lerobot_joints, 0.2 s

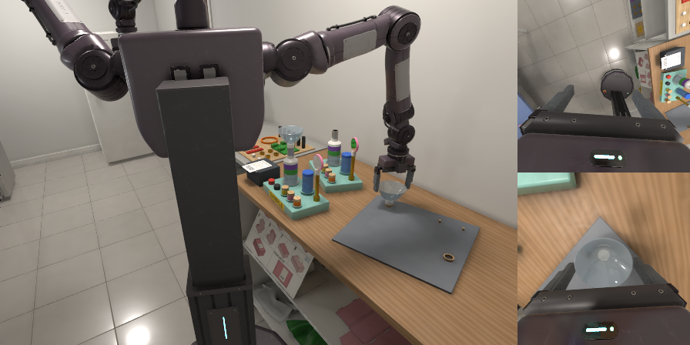R joints -20 108 -53 88 -16 18 96, 203 -634 90, 0 1 -100, 0 -100 -1, 110. L joints -30 146 44 94 -84 46 133, 483 252 506, 0 0 -100, 0 -100 0, 110. Torso joints 898. Base. Camera -730 -56 662, 89 -9 -44, -12 -99 -5
{"right_j1.pos": -20.5, "right_j2.pos": 107.7, "right_j3.pos": -52.7, "right_j4.pos": 88.4, "right_j5.pos": -15.8, "right_j6.pos": 18.4, "right_j7.pos": 96.2, "right_grip.pos": 100, "left_j1.pos": -29.9, "left_j2.pos": 146.0, "left_j3.pos": 44.4, "left_j4.pos": 94.3, "left_j5.pos": -83.9, "left_j6.pos": 45.7, "left_j7.pos": 132.8, "left_grip.pos": 100, "t1.pos": 897.8, "forward.pos": 0.0, "left.pos": 0.0, "turn_left.pos": 0.0}

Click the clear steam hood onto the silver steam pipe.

{"right_j1.pos": -22.2, "right_j2.pos": 102.6, "right_j3.pos": -48.9, "right_j4.pos": 84.8, "right_j5.pos": -18.7, "right_j6.pos": 16.8, "right_j7.pos": 93.4, "right_grip.pos": 100, "left_j1.pos": -29.8, "left_j2.pos": 146.0, "left_j3.pos": 44.4, "left_j4.pos": 94.3, "left_j5.pos": -83.9, "left_j6.pos": 45.7, "left_j7.pos": 132.8, "left_grip.pos": 100, "t1.pos": 897.8, "forward.pos": 0.0, "left.pos": 0.0, "turn_left.pos": 0.0}
